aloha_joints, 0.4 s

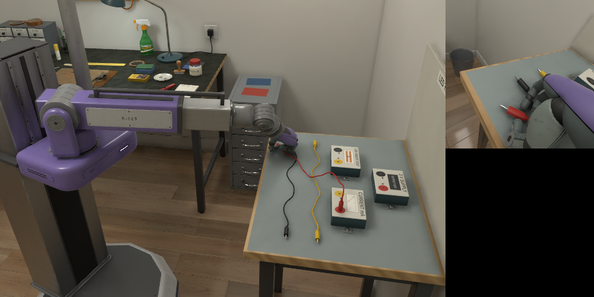R joints -30 85 128 30 -59 -23, 585 435 -4, -26 17 -95, 65 76 -4, 5, tips 18 31 104, 18 65 104, 6 36 87, -8 31 79, -18 32 70. Torso joints 586. Base. Camera 1061 -757 800, -44 73 -53, 87 50 -3
[-0.525, 1.491, 0.128, 0.521, -1.024, -0.397, 0.05, 0.018, 0.031, 0.104, 0.018, 0.065, 0.104, 0.006, 0.036, 0.087, -0.008, 0.031, 0.079, -0.018, 0.032, 0.070, 0.586, 0.000, 0.000, 0.000]

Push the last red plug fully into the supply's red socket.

[-0.526, 1.487, 0.128, 0.520, -1.019, -0.399, 0.00, 0.018, 0.036, 0.103, 0.018, 0.060, 0.104, 0.006, 0.036, 0.087, -0.009, 0.031, 0.078, -0.017, 0.032, 0.070, 0.585, 0.000, 0.000, 0.000]
